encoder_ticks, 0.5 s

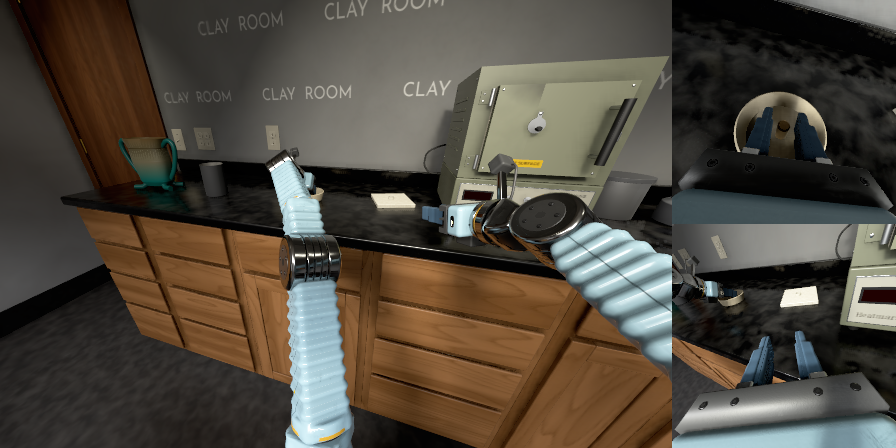R joints -61 38 -6 61 30 29 141, 415 374 996, 27 93 -26, 96 -28 0, 32. L joints 40 16 -50 43 46 57 141, 310 843 941, 56 64 -53, 75 -66 0, 32. Torso joints 236. Camera 16 84 1173, 43 80 -42, 88 -48 0
1351,2484,1984,2743,2390,2373,3654,32,2506,2235,1476,2540,2567,2696,3654,32,236

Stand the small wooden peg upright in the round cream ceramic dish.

1351,2483,1984,2744,2390,2372,3654,32,2416,2148,1455,2601,2472,2695,3669,32,236
